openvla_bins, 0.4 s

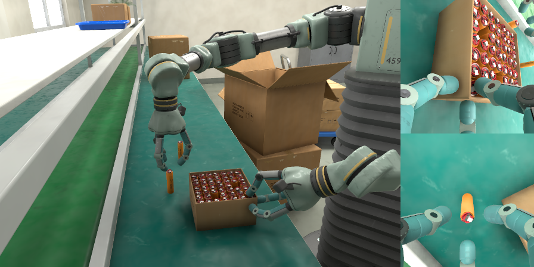R -83 74 827, 2 93 37, 62 28 -73, 41, tips 0 -28 147, 25 14 147, -25 15 147. L 127 151 704, -72 34 61, -47 -88 -6, 21, tips 0 17 146, 17 -9 146, -16 -9 146. Camera 1223, -2 -93 -37

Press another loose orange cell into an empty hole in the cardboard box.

128 145 133 128 127 130 22 128 134 127 122 125 127 134 125 127 128 128 128 128 128 128 11 128 128 128 128 128 128 128 128 128
